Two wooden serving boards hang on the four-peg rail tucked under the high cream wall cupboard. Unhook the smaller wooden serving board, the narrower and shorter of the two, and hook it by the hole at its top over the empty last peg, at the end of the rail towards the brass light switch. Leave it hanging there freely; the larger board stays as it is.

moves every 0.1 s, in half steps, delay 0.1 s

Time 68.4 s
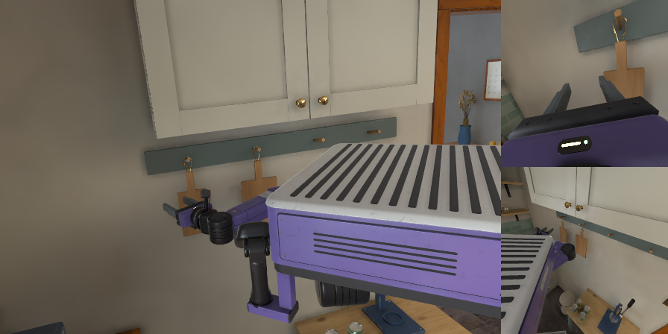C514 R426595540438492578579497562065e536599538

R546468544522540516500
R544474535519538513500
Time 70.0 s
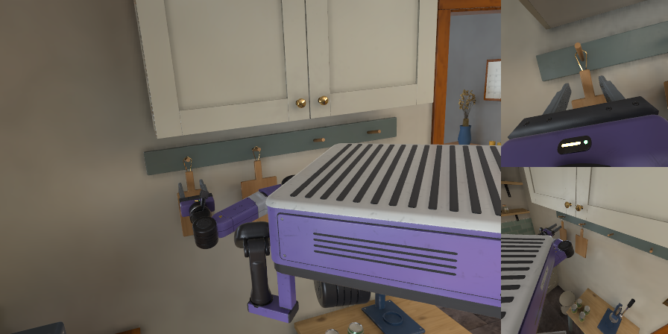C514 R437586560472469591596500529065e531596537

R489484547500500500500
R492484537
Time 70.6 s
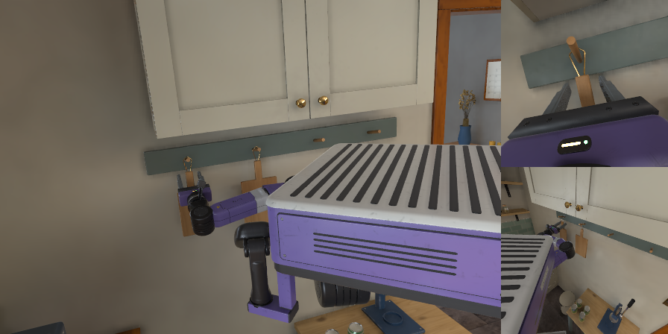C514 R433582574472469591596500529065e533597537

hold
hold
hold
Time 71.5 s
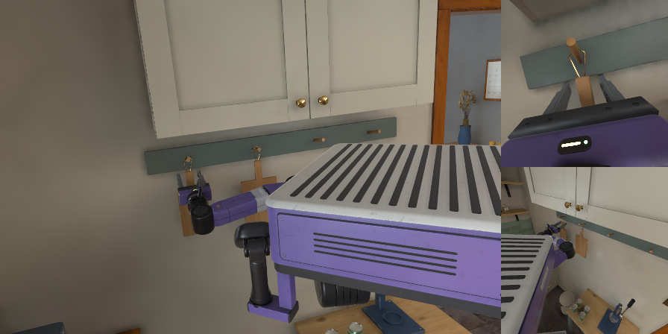C514 R433582574472469591596500529065e533596537

R502496499500500500460
R501498496500500500460
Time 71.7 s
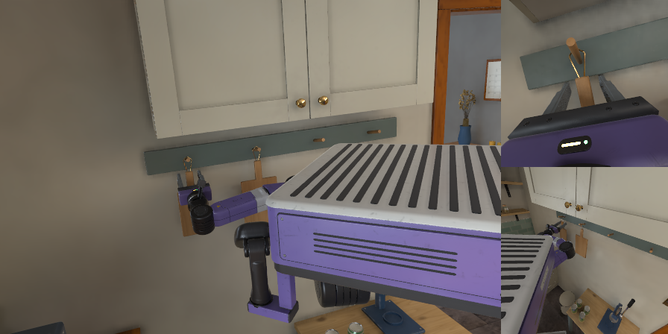C514 R433582574472469591596500529065e533596537

R501498496500500500460
R501498498500500500460
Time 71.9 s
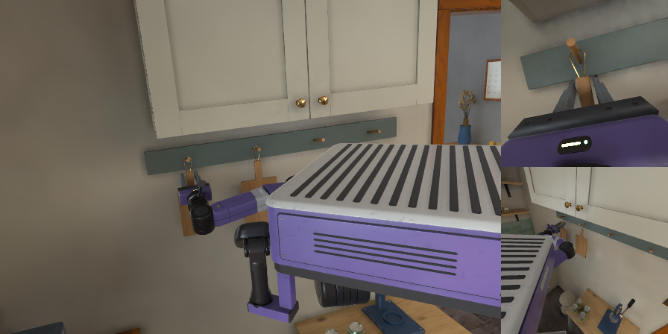C514 R433582574472469591596500529029e533596537

hold
hold
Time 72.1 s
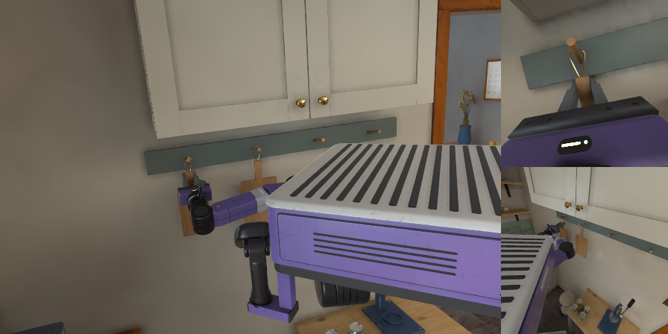C514 R433582574472469591596500529028e533596537

hold
R501492498
R501482496
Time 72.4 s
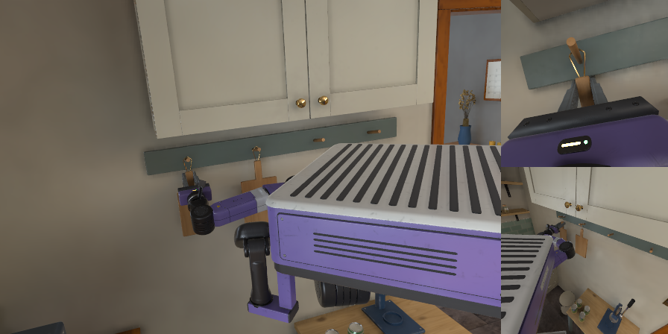C514 R433582574472469591596500529027e533597537

R504478486
R508482471
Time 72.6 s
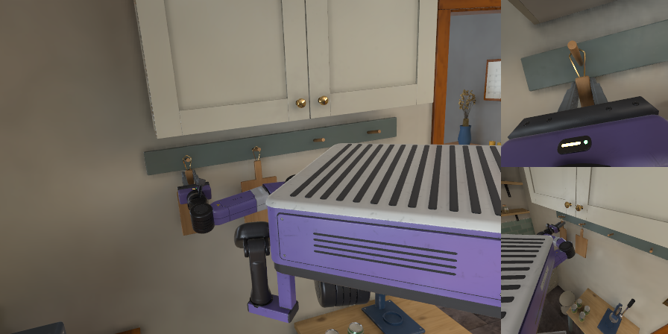C514 R433580574472469591596500529027e533596537

R512484462
R513486458
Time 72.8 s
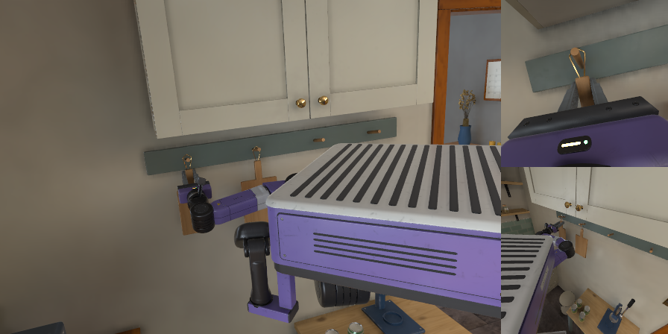C514 R434579570472469591596500530027e534595536

R516488455
R522488448
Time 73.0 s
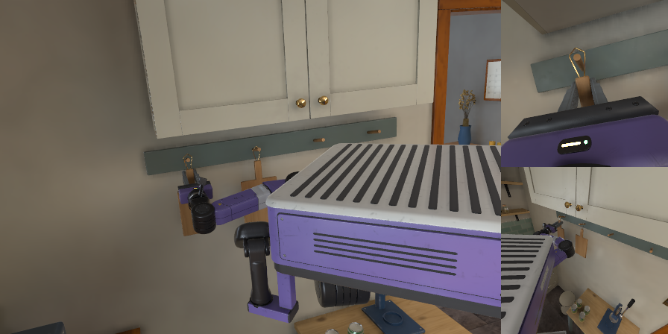C514 R436578566472470591596500530027e534593536

R542488460
R570488486
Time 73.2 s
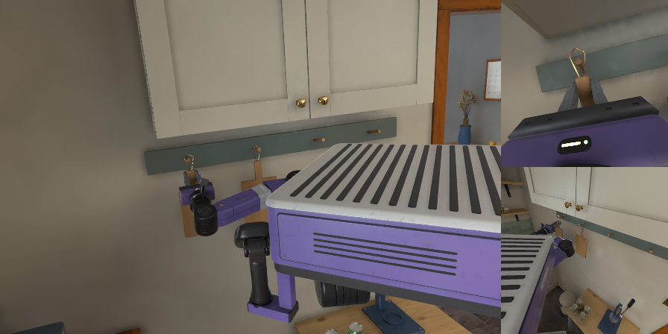C514 R439577560472470591595500530027e534592536

R591492510
R599494523
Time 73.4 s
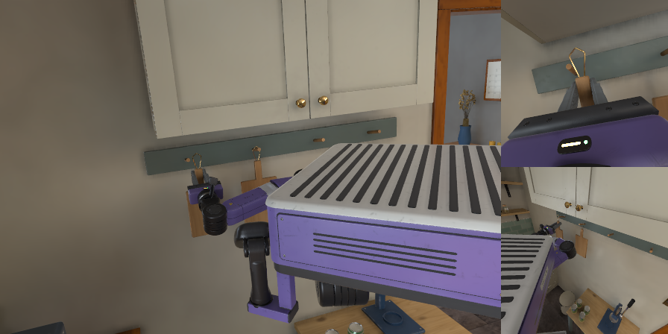C514 R447576560472470591595500530027e540591536

R602496528
R602496530
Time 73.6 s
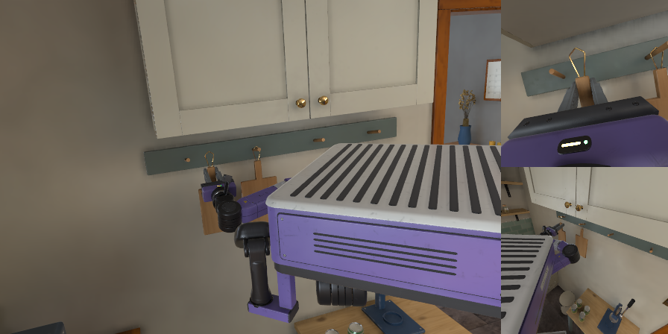C514 R459576563472470591595500530027e552592536

R602496528
R602496528e622514465
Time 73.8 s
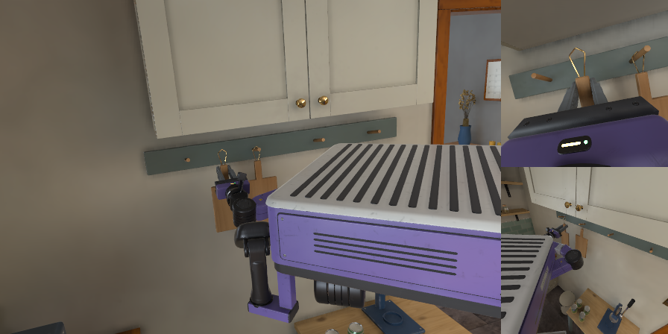C514 R470576566472469591596500530027e565593534

R600496527e620514454
R600496527
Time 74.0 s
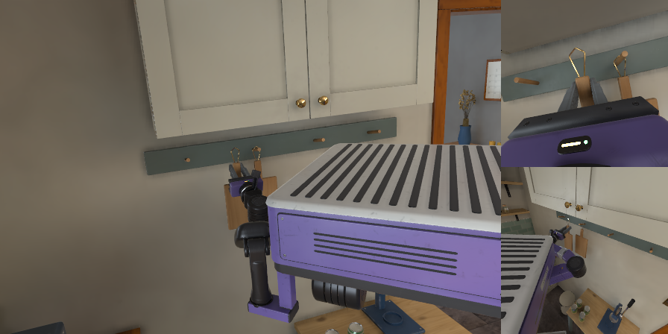C514 R481576570472469591596500529027e579595531

R600496527
R600496527
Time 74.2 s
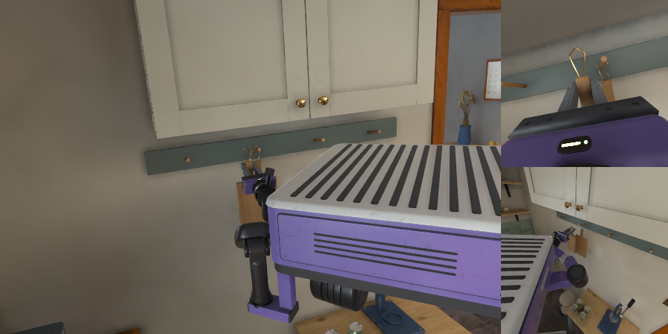C514 R493576573472469591596500529027e593597525

R600496527
R600496527
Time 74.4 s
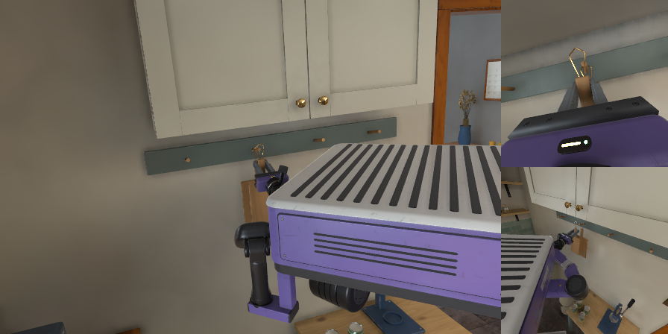C514 R504576576472469591596500529027e605601517

R600498527
R600496527e572530412
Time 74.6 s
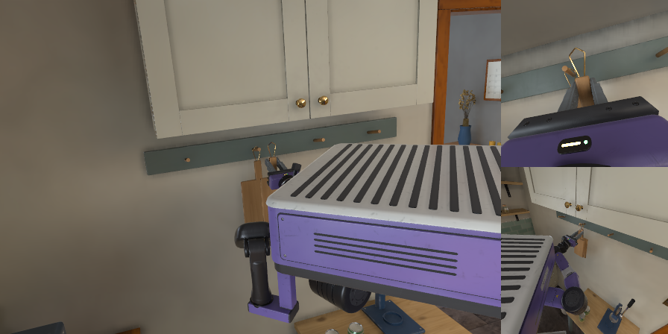C514 R515576580472469591596500529027e616605508

R600496527
R600498527
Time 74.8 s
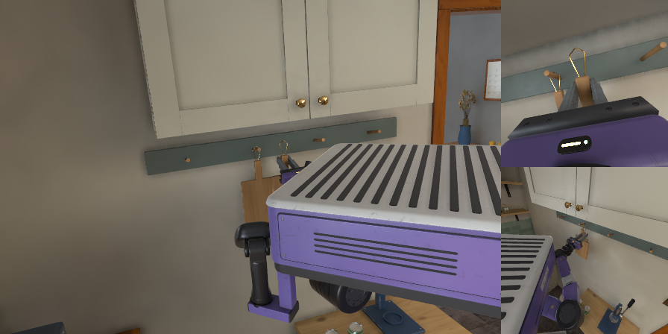C514 R526576583472469591596500529027e624609498

R600498527
R600496527
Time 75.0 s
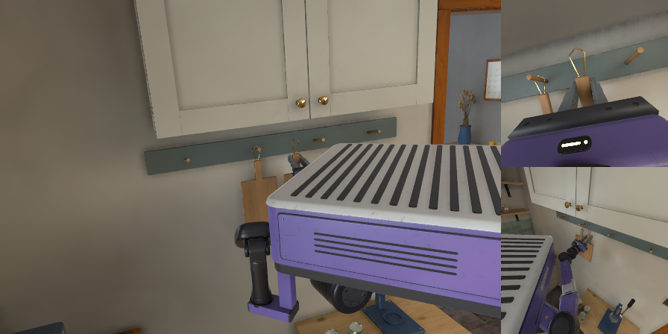C514 R538576587472469591596500529027e630613489

R598496527
R598498527
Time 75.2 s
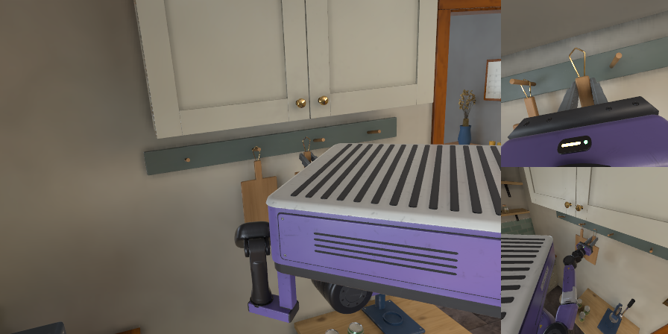C514 R549576590472469591596500529027e634617481

R600498527
R600496527
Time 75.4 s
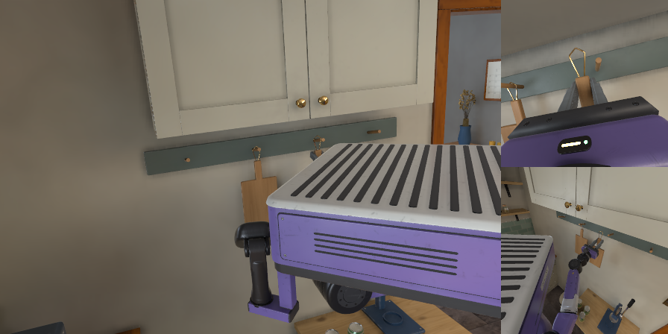C514 R560576593472469591596500529027e637619474

R598496527
R598498527
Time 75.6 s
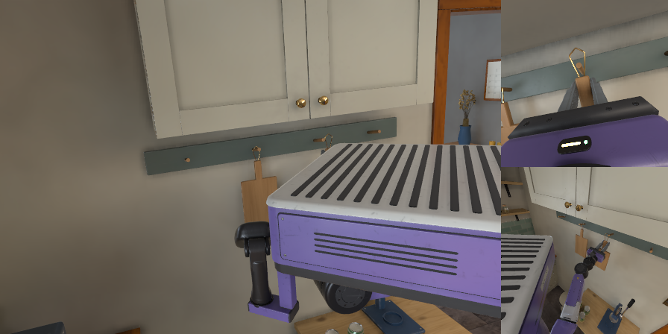C514 R572576597472469591596500530027e638621469

R600496527
R600496527
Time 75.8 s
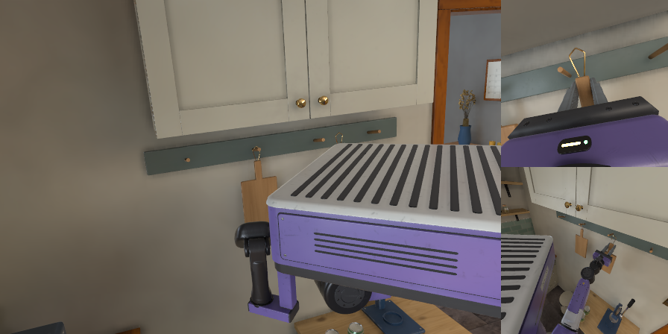C514 R583576600472469591595500530027e639623466

R598498527
R598498529
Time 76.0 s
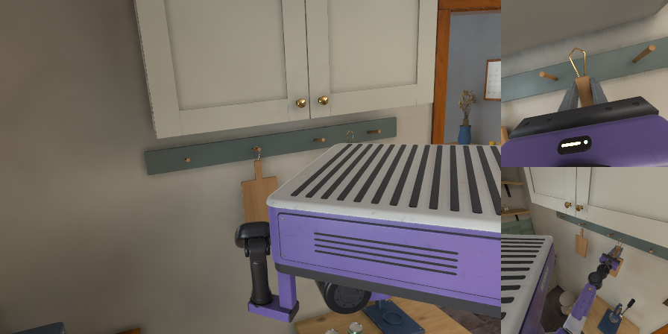C514 R594576603472469591595500530027e639623464

R598496529
R598496527
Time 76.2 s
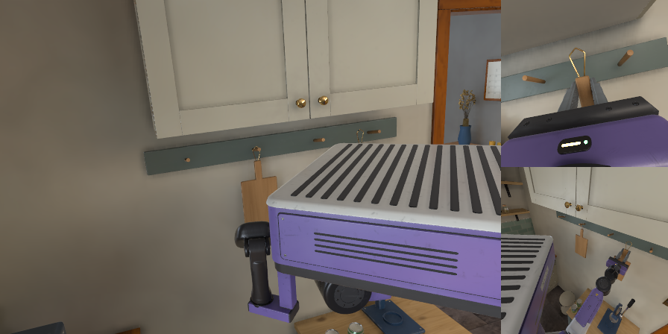C514 R605576607472469591595500530027e639623465

R595496526
R584496525
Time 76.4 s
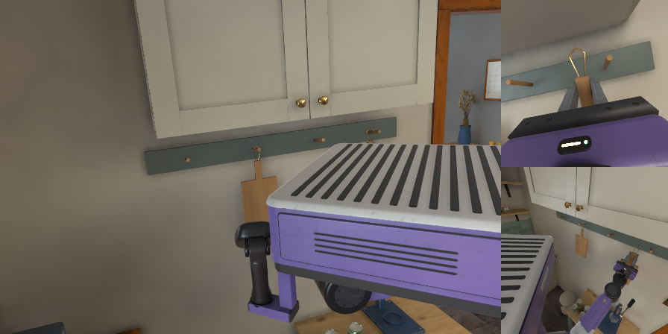C514 R617576610472469591595500530027e639623466

R562498525
R536498526
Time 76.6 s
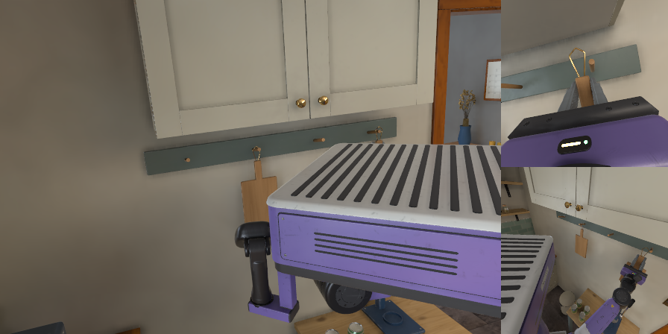C514 R625576613472469591595500530027e638623469

R514498525
R502498517
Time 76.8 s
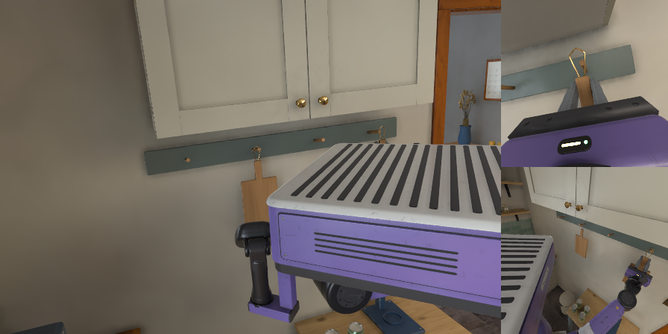C514 R628577617472469591595500530027e637622473

R496498507
hold
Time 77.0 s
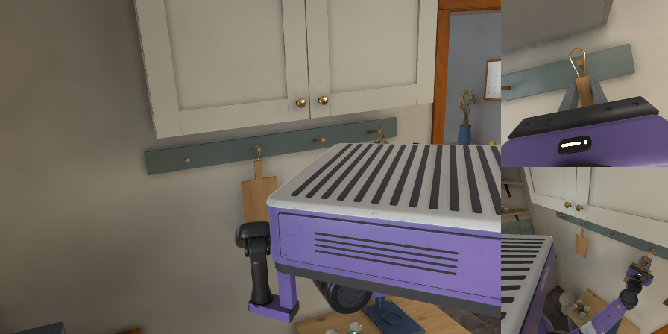C514 R628577618472469591596500529027e636623475

hold
hold
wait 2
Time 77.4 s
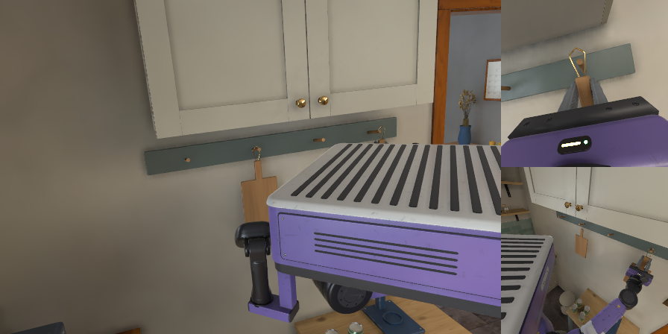C514 R628577619472469591596500529027e636623475

R496496499
hold
R497496497
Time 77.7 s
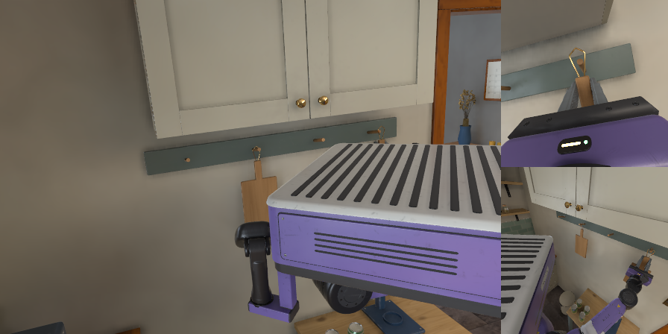C514 R628577619472469591596500529027e636623475

hold
hold
hold
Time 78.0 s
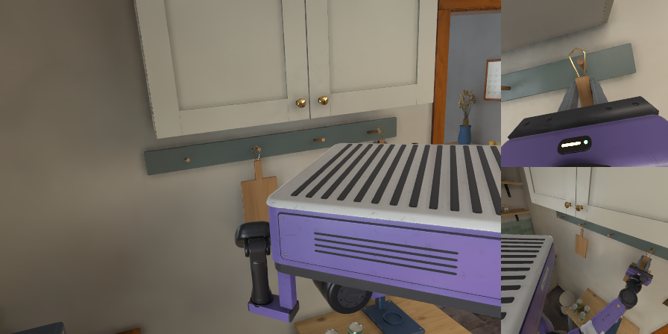C514 R628577619472469591596500529027e636623475

R497498510
R496502522
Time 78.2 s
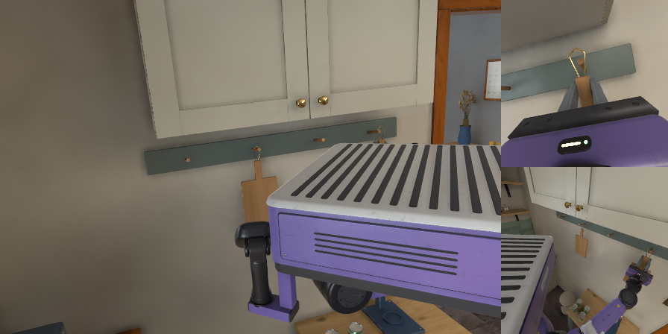C514 R628577619472469591596500529027e636623475

R492504529
R490504528
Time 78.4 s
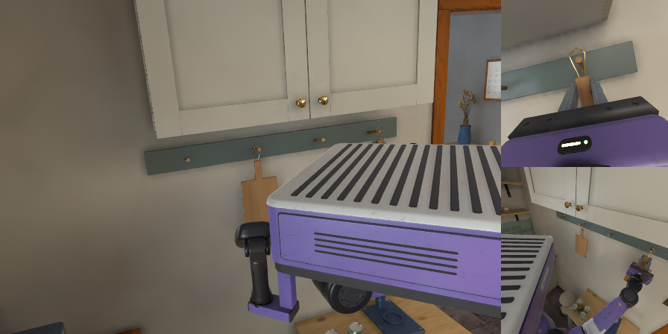C514 R627578622472469591596500529027e635623478

R488502530
R490502530
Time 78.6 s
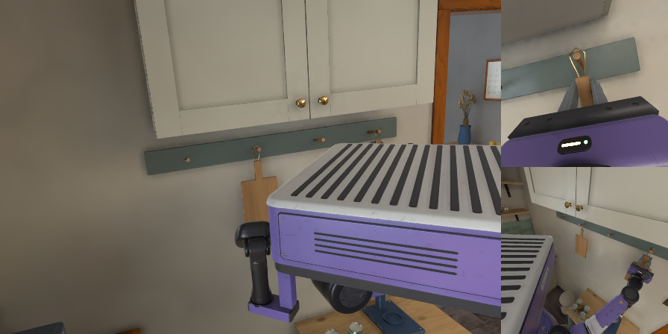C514 R626579626472469591596500530027e634623482

R490504528
R491506525
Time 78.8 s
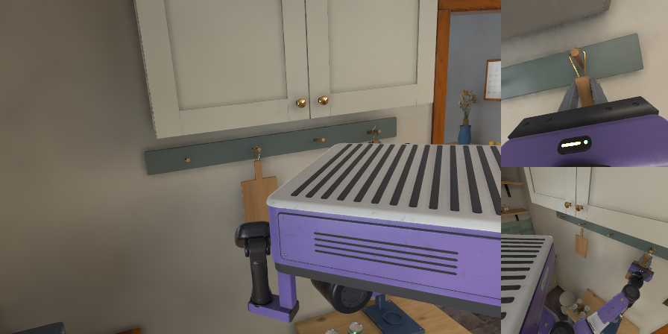C514 R625579630472469591596500530027e633624485

R494510513
R496510501
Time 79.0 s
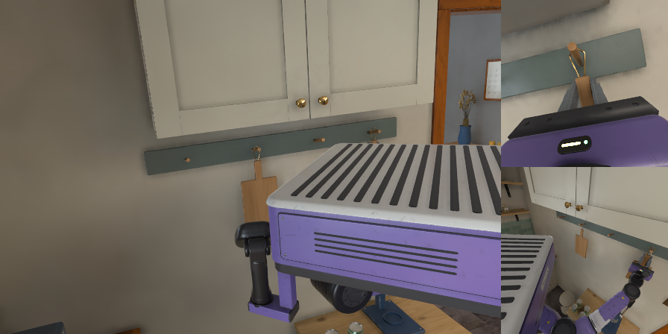C514 R624581632472469591596500530027e631624488

R499504498
R499498498
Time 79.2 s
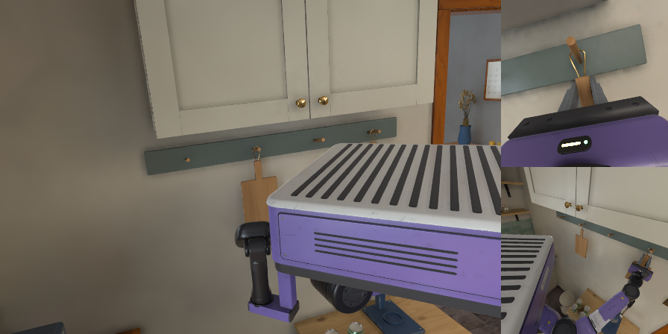C514 R624582632472469591596500529027e631626489

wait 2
R499498496500500500532
hold
